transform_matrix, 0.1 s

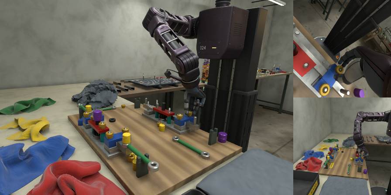R 337 98 92, 18 4 -98, -97 -15 -18, 25, tips 12 20 104, 20 58 105, 5 58 106, -8 34 55, -18 32 50. Base. Camera 879 545 319, -58 -78 -25, -81 59 3
matrix: 0.152 -0.973 0.176 0.337 -0.988 -0.148 0.038 0.098 -0.011 -0.180 -0.984 0.092; gripper: 0.025; thumb: 0.012 0.020 0.104; index: 0.020 0.058 0.105; middle: 0.005 0.058 0.106; ring: -0.008 0.034 0.055; little: -0.018 0.032 0.050
base: 0.000 0.000 0.000

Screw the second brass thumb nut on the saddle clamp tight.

matrix: 0.541 -0.824 0.169 0.337 -0.841 -0.528 0.118 0.098 -0.008 -0.206 -0.979 0.092; thumb: 0.012 0.021 0.104; middle: 0.005 0.059 0.105
